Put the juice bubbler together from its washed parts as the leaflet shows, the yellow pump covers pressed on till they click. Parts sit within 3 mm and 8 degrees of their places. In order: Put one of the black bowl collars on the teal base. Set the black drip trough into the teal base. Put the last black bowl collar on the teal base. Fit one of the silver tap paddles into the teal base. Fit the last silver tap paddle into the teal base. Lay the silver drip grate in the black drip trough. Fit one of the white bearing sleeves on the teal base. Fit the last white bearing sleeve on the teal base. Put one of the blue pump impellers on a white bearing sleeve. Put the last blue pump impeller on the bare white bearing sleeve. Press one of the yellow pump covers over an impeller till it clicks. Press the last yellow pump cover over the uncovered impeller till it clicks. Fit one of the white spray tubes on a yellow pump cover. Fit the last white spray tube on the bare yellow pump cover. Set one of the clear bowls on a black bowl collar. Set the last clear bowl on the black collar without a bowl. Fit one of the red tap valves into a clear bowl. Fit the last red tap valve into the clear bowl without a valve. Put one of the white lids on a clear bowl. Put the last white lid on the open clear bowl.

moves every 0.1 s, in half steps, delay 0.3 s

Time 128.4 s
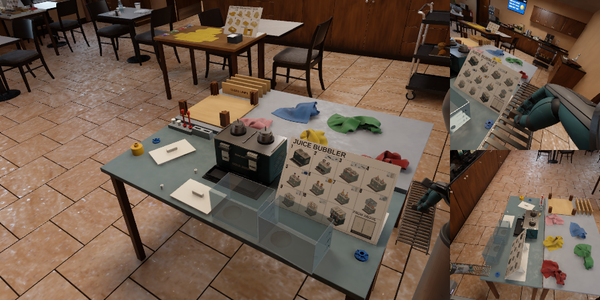C533 R614653410467591524558500581004t513531605i518546606m504548605e601603300

B499542500
B499546500
B500550500
B499554500
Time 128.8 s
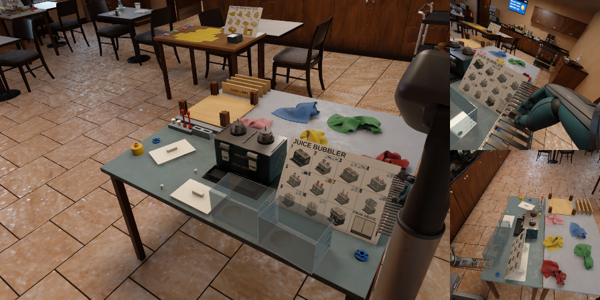C533 R602653418467591524558500581004t513531605i518546606m504548605e589603309

B499558500
B499561500
B500564500
B499567500
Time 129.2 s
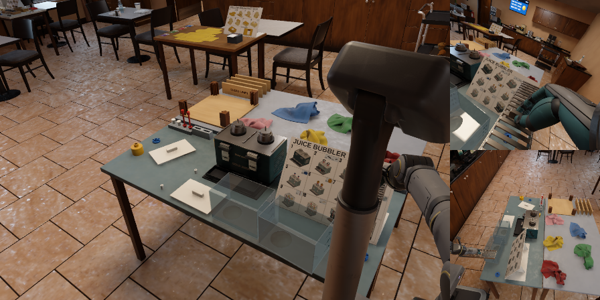C533 R586653430467591524558500581004t513531605i518546606m504548605e572603322

B499570500
B499572500
B499574500
B499576500
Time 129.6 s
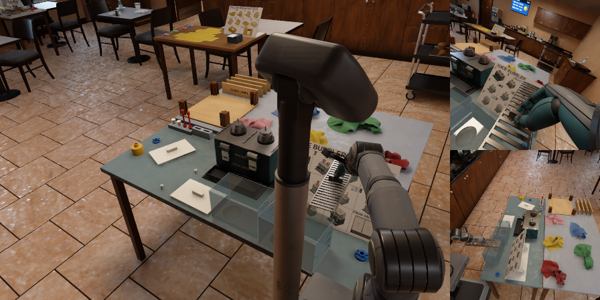C533 R565653446467591524558500581004t513531605i518546606m504548605e551603338

B499578500
B499580500
B498581500
B498581500
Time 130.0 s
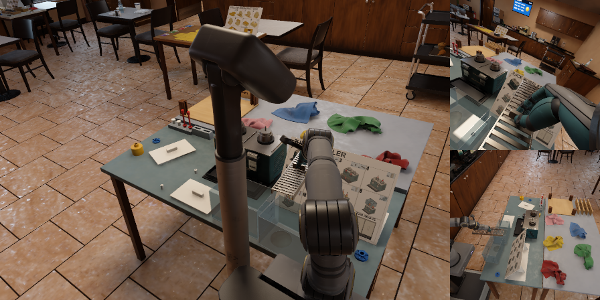C533 R541653464467591524558500581004t513531605i518546606m504548605e527603356

B499582500
B499582500
B499582500
B499581500
